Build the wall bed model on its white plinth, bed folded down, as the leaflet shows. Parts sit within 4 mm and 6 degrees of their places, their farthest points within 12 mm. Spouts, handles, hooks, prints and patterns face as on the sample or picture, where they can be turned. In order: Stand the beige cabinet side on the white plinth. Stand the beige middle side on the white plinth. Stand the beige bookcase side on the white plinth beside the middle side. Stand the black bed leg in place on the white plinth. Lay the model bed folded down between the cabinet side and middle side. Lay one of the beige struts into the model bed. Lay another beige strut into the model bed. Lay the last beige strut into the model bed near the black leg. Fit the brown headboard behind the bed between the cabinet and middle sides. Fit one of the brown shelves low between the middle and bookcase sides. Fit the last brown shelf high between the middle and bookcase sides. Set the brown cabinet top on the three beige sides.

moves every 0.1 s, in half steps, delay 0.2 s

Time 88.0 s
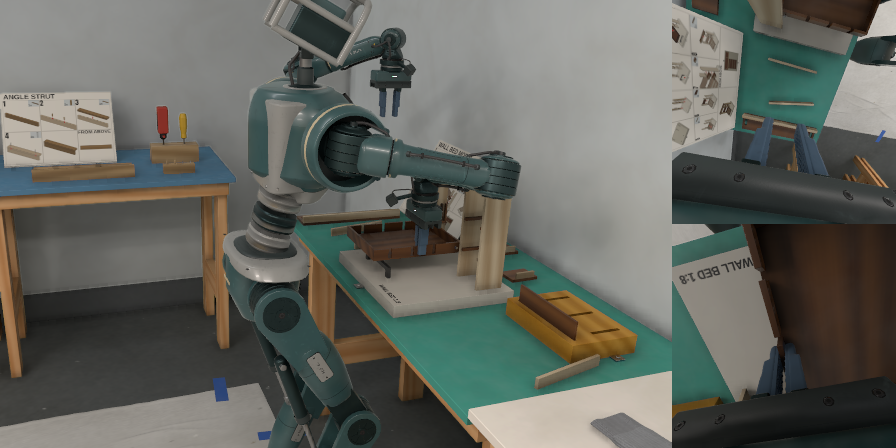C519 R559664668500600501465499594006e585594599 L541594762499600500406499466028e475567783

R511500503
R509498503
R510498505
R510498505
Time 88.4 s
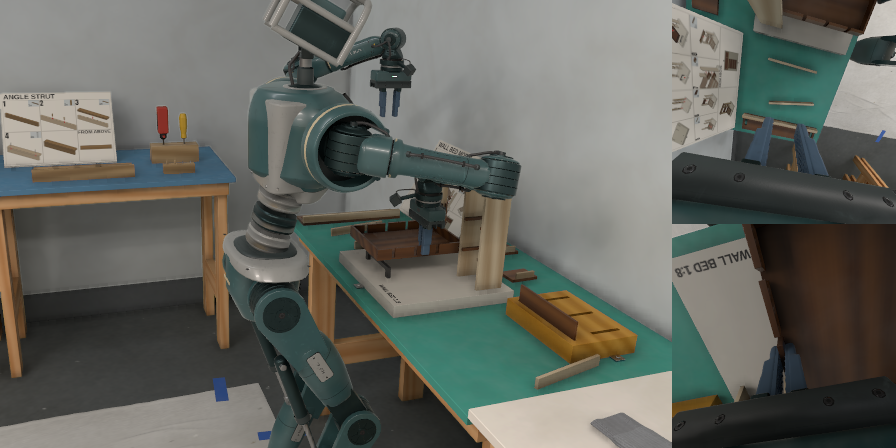C519 R561664669500600501465499594006e585594599 L541594762499600500406499466028e475567783

R510500505
R509500503
R509498503
R509500503
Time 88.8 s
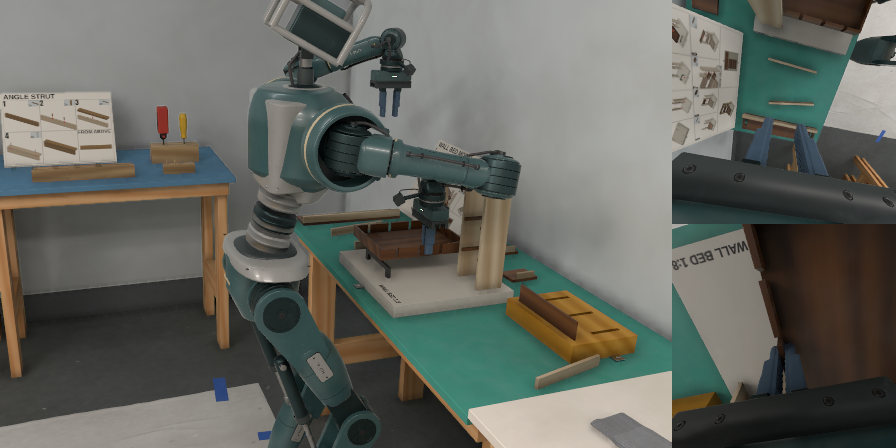C519 R563665670500600501465499594006e585594599 L541594762499600500406499466028e475567783

R509502503
R505504503
R502506501
R500508500
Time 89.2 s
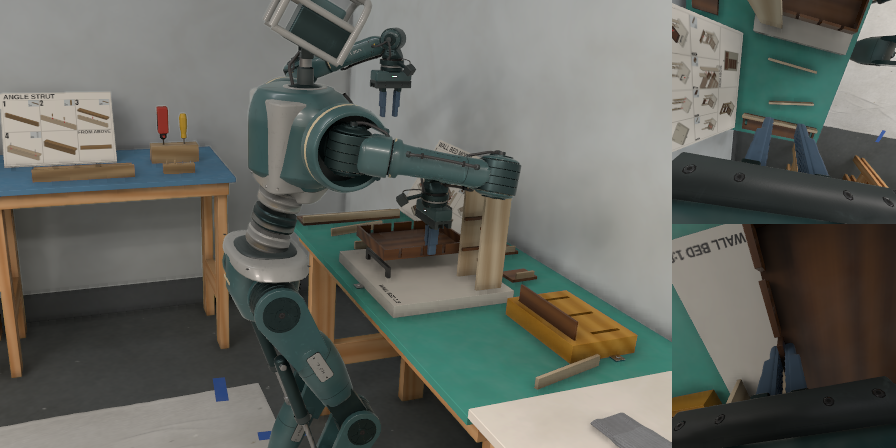C519 R565665671500600501465499594006e585594599 L541594762499600500406499466028e475567783

R500510500
R500510500
R500510500
R500510500
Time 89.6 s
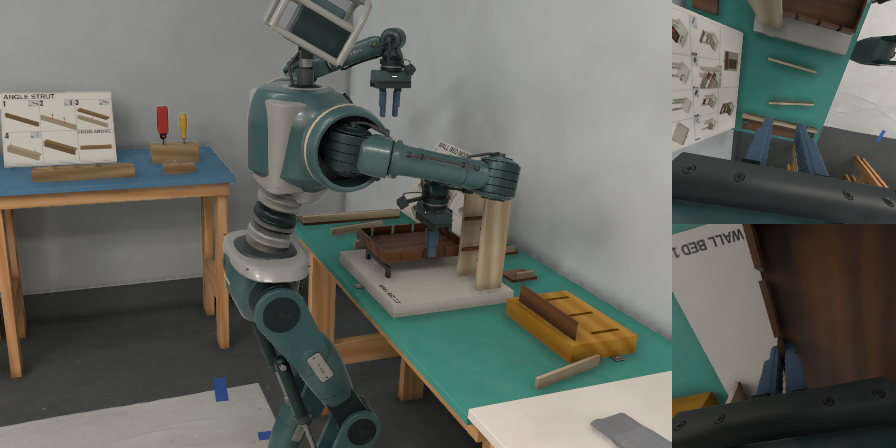C519 R565667671500600501465499594006e585595599 L541594762499600500406499466028e475567783

R500510500
R500510500
R498510501
R499510502
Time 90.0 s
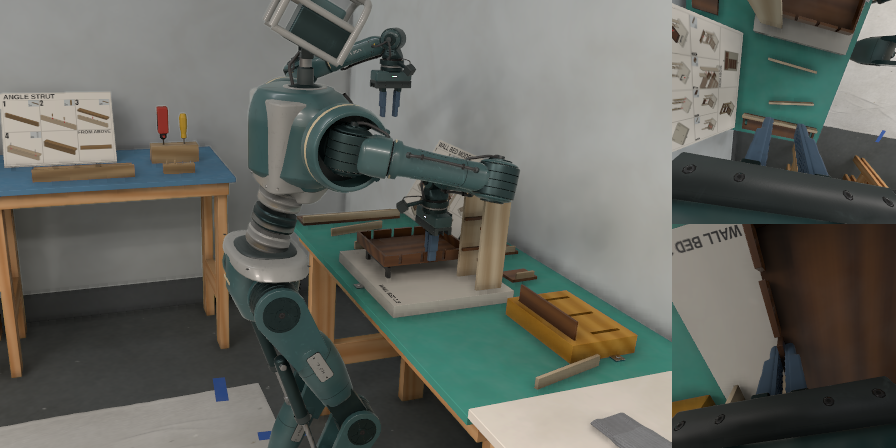C519 R565669671500600501465499594006e585596600 L541594762499600500406499466028e475567783

R501508502
R500506500
R500504500
hold
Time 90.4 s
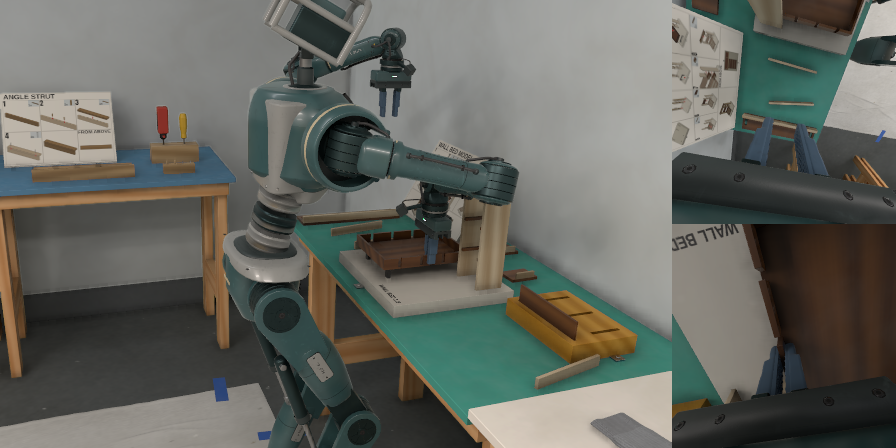C519 R565672671500600501465499594006e585597600 L541594762499600500406499466028e475567783

R500502500
hold
hold
R500498500
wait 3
R500500500500500500519
hold
hold
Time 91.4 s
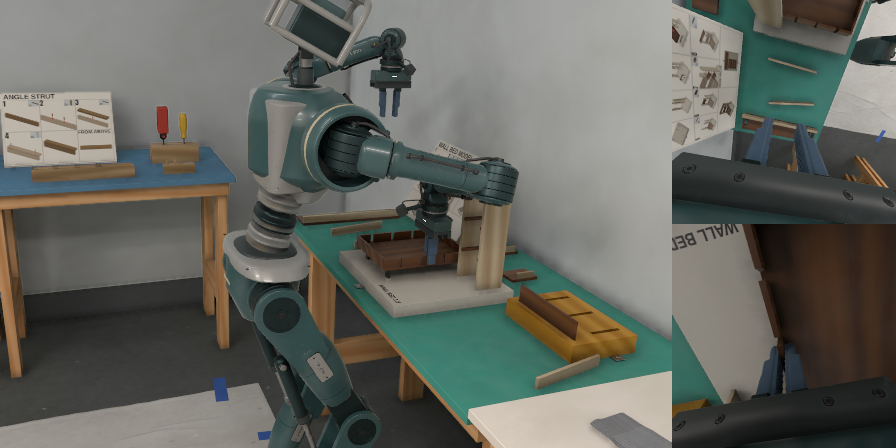C519 R565672671500600501465499594006e585598600 L541594762499600500406499466028e475567783

hold
hold
hold
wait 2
R500494500 L497514503498506501505
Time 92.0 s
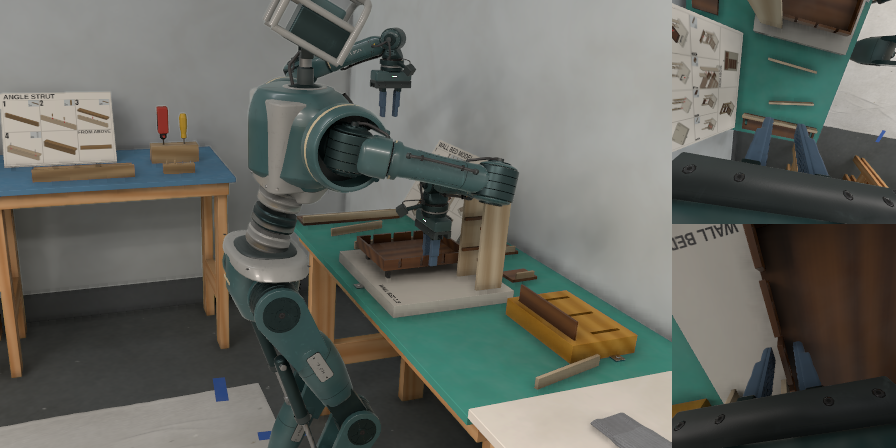C519 R565672671500600501465499594025e585598600 L541594762499600500406499466028e475567783

R499486498 L495530506498514499500
R501472491 L490552509493526498500
R504464480 L485572511491538499500
R510462459 L480594517487550500500
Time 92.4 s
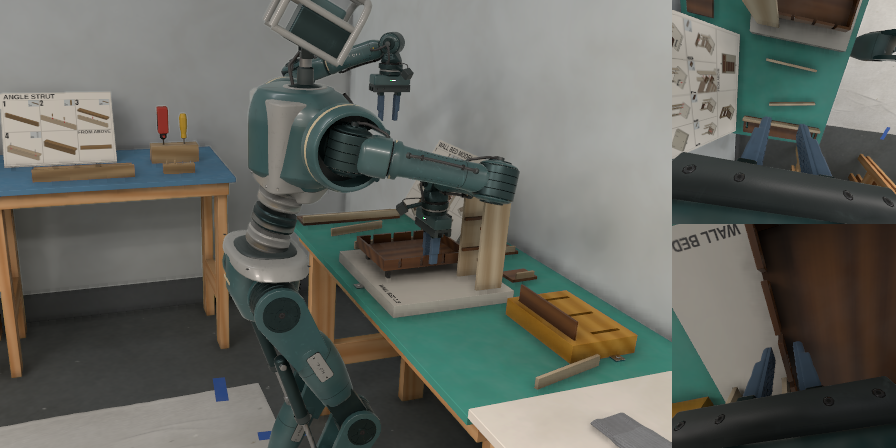C519 R565670671500600501465499594025e585597600 L540598763499600498404499473033e474569784

R515462439 L477608520485558498500
R523460420 L474614518485562500500
R531454409 L472614519486562502500
R538438407498500501500 L470614520485562505500
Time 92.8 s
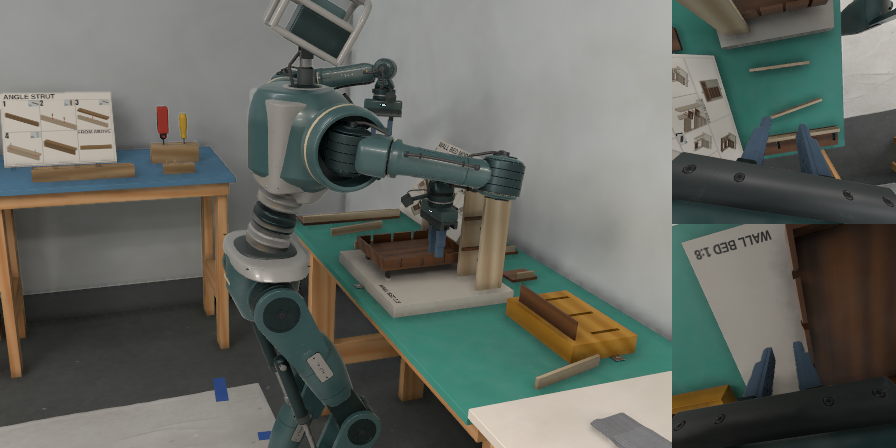C519 R568661661500600502465498594025e585592590 L536619766497599489401499511033e465577785

R542424412 L469616522485562507500
R544414418 L470616524486562509500e509516501
R544410419 L469614522486562509500e520516502
R545410421 L470606520490556507500e528516502
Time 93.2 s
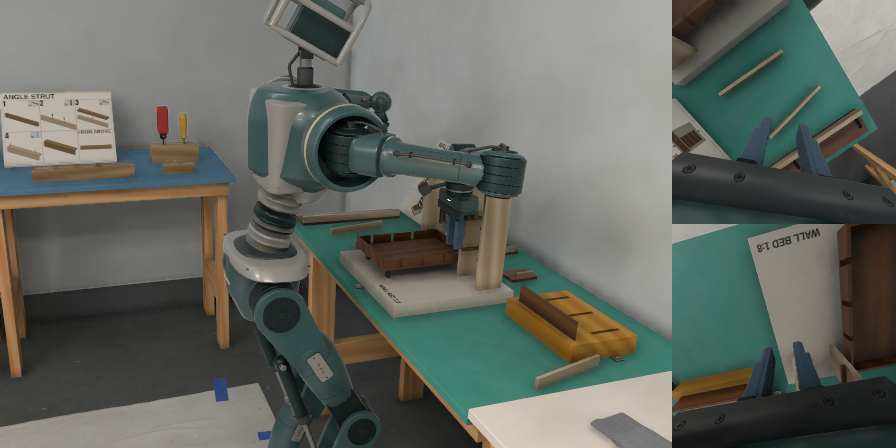C519 R576647641500600501465499594025e579584569 L529644770486597481415498553033e461583785

R545408423 L472600517492548509500
R545404430498500499500 L479582513494536508500
R545400434e470472470 L483564507497526505500
R545396442e480472483 L489540504499514502500
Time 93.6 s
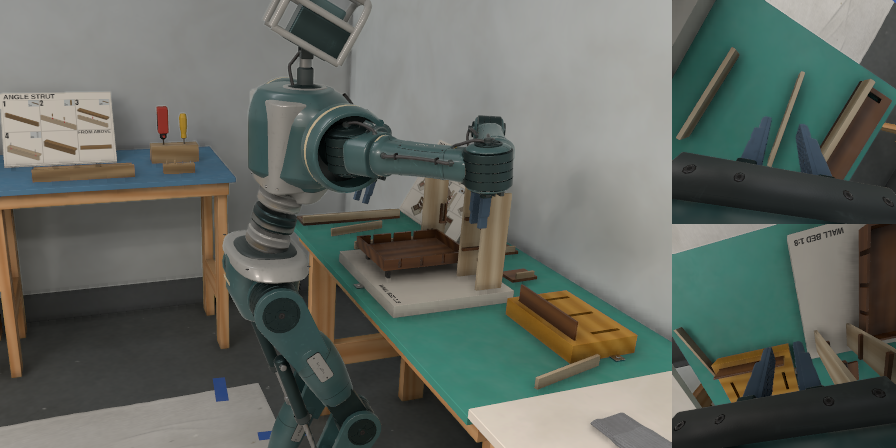C519 R586625623500600501466499594025e567576550 L522668775471594481444499583033e468588785

R545396449498500501500e486472490 L494522500500506500500
R541406456
R534420462 L500502500
R523442474
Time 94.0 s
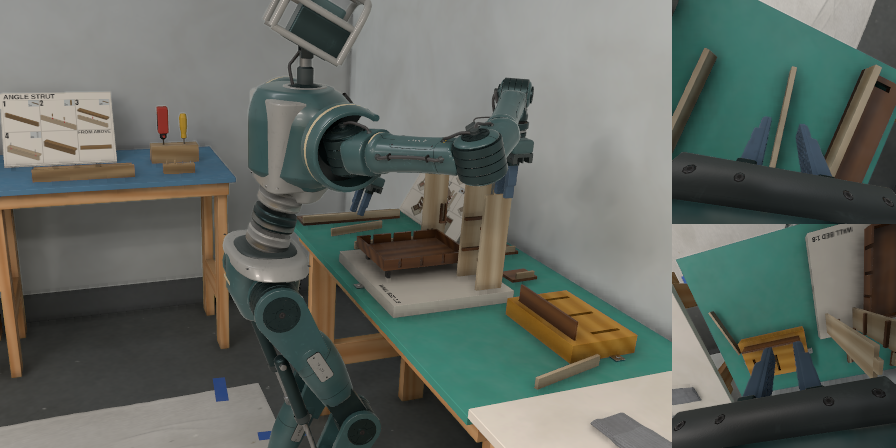C519 R595606613500600500466500594025e564572547 L520674775469593483450499586033e470589785

R516462485
R508482493
hold
hold
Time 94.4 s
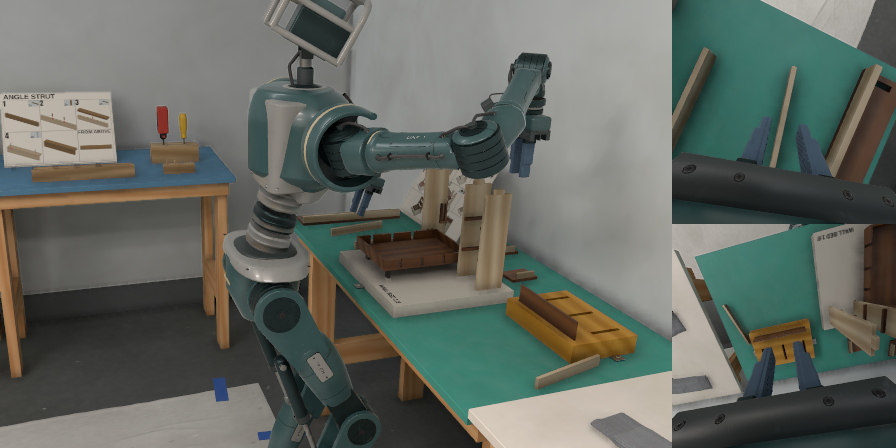C519 R599595608500600500466500594025e564569548 L520674775469594483449499586033e470589785

L498508499
L495516497
R500500500 L492528494
L489538493
L488544493
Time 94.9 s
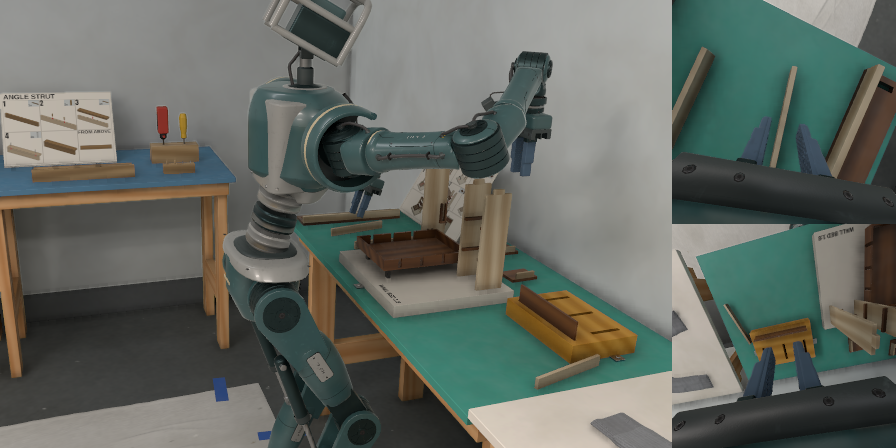C519 R599595608500600499466501594025e564568548 L520675775469594483449499586033e470589785

L488544493
L490534495
L493522496
hold
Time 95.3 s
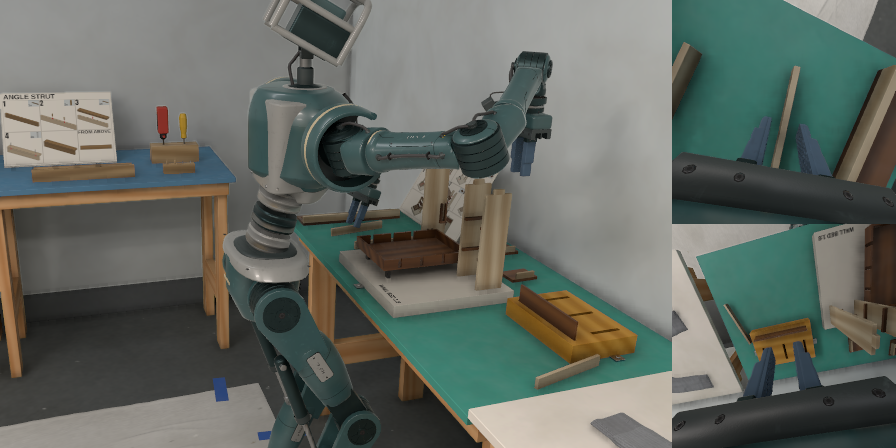C519 R599595608500600499466501594025e564568548 L517684773469593483449499586033e471592785

hold
L500500500
L500500500500500500467
hold
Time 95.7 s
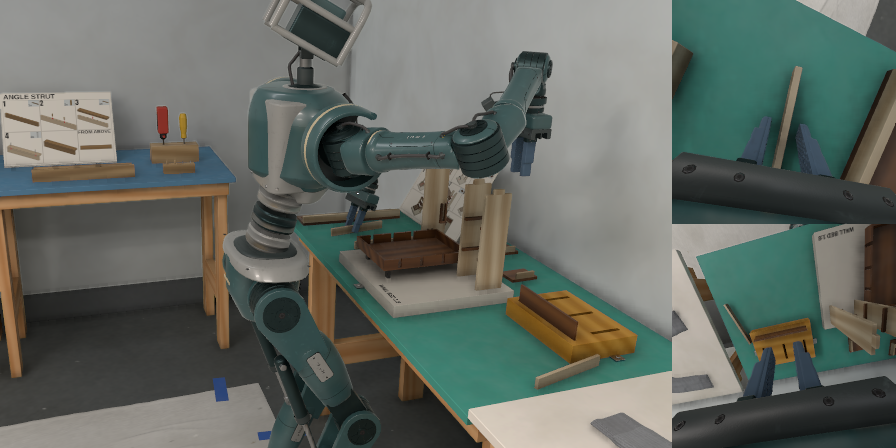C519 R599595608500600499466501594025e564568548 L516687773469594483449499586033e471593784

hold
hold
hold
hold
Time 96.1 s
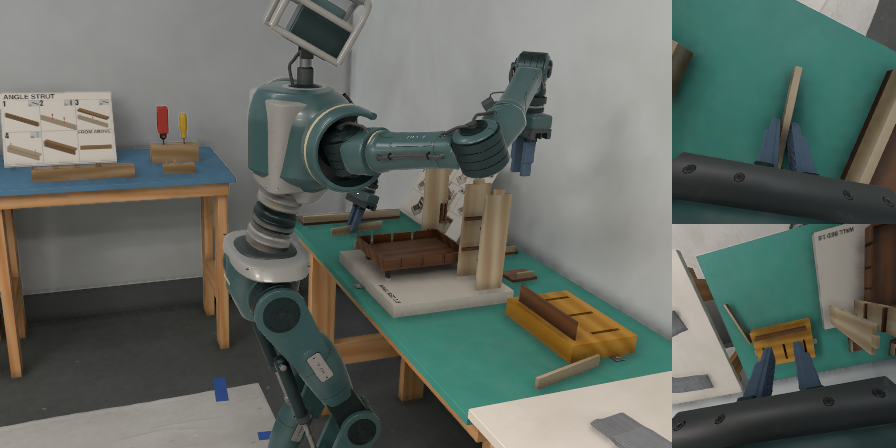C519 R599595608500600499466501594025e564568548 L516687773469594483449499586008e471593784

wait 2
L500492500
L501482498500498500500
L504466486500494500500
L508454470500488500500
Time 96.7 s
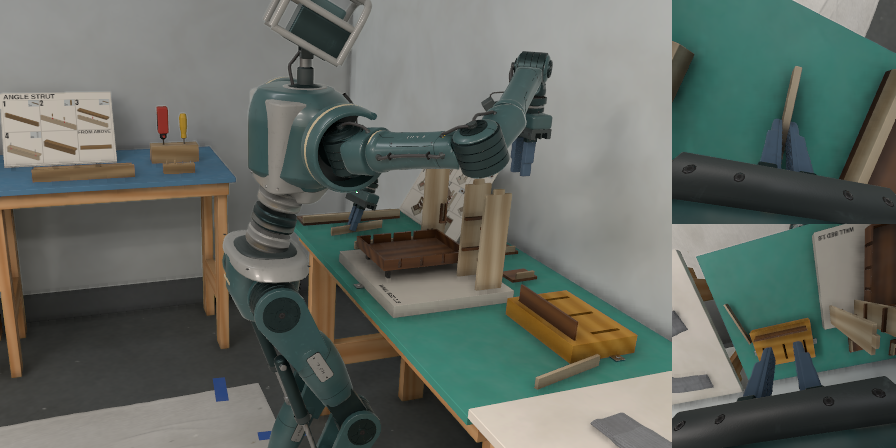C519 R599595608500600499466501594025e564568548 L516686773469594483449499586007e471593784

L514442450500480500500
L520434429498472501500
L527432410498464501500
L529432397500458500500
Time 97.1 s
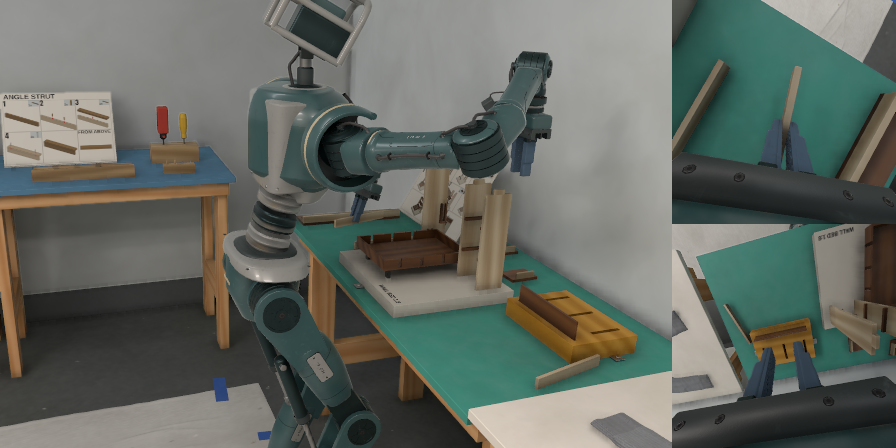C519 R599595608500600499466501594025e564568548 L519675765471594480440499580007e468590785

L534438391500456500500e515488502
L537442390498454501500e532486501
L543450388498454501500
L547460387500452500500
